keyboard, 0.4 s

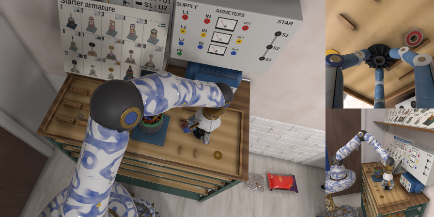R 179 752 322, -1 100 0, -4 0 100, 41, tips 0 -27 145, 25 14 146, -25 14 146. Base. Camera 797, 4 87 48, 100 -4 0

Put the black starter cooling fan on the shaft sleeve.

> a31 r88 w4 x15
